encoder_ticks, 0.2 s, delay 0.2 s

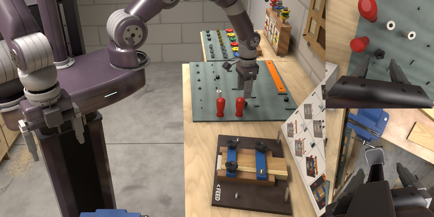R joints -11 -9 32 118 0 39 11, 321 -138 1162, 0 0 -100, 0 -100 0, 94. L joints 81 52 28 69 -1 31 -13, 134 645 941, 0 1 -100, -92 40 1, 57. Torso joints 860. Base. Camera 957 -245 1630, -72 44 -54, 55 84 -4
1927,1944,2407,3396,2048,2493,2169,94,2965,2634,2366,2831,2040,2403,1895,57,860,0,0,2048

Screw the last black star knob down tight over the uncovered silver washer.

1927,1944,2407,3396,2048,2493,2169,94,2968,2706,2366,2785,2055,2380,1873,57,860,0,0,2048
